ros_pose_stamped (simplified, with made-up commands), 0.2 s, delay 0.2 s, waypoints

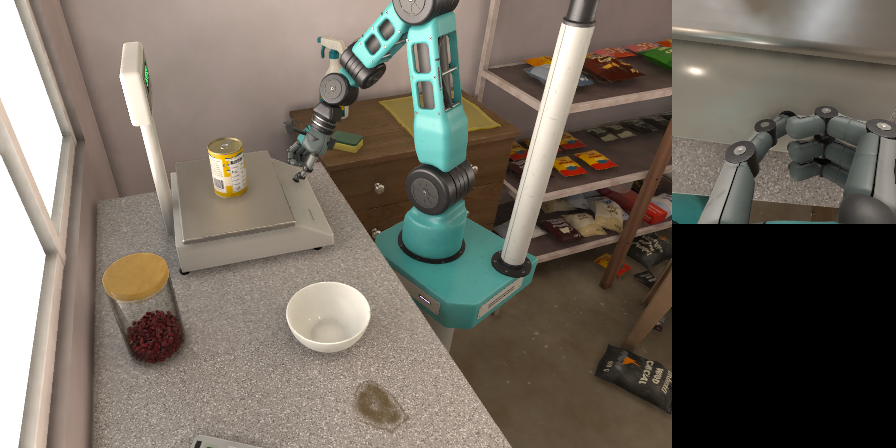R 202 -289 80, 48 -11 -87, -22 -98 0, 0, tips 0 0 122, 19 9 91, 0 9 91, -19 9 91. Camera 814 589 732, -51 -61 -60, -77 64 0
pose: {position: {x: 0.2016, y: -0.2890, z: 0.0795}, orientation: {x: 0.961, y: -0.105, z: 0.254, w: 0.028}}
gripper: {position: 0.0000}
thumb: {thumb_x: 0.0000, thumb_y: -0.0001, thumb_z: 0.1221}
index: {index_x: 0.0193, index_y: 0.0091, index_z: 0.0912}
middle: {middle_x: 0.0000, middle_y: 0.0094, middle_z: 0.0913}
ring: {ring_x: -0.0193, ring_y: 0.0092, ring_z: 0.0911}

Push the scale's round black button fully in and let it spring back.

pose: {position: {x: 0.2094, y: -0.2923, z: 0.0656}, orientation: {x: 0.960, y: -0.111, z: 0.254, w: 0.031}}
thumb: {thumb_x: 0.0000, thumb_y: -0.0003, thumb_z: 0.1217}
index: {index_x: 0.0193, index_y: 0.0092, index_z: 0.0911}
middle: {middle_x: 0.0000, middle_y: 0.0093, middle_z: 0.0914}
ring: {ring_x: -0.0193, ring_y: 0.0096, ring_z: 0.0915}
